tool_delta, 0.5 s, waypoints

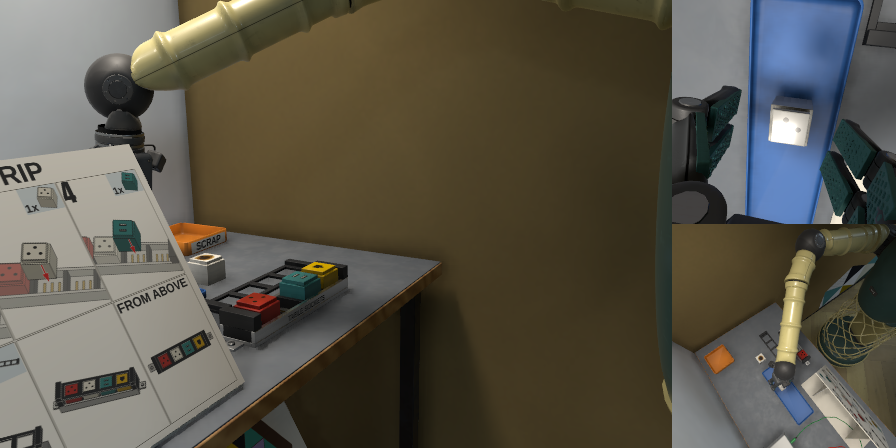R -311 236 820, -11 99 3, 75 10 -65, 79. Camera 1114, 0 24 97, 100 2 0

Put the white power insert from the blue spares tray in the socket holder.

R486507511487504479500
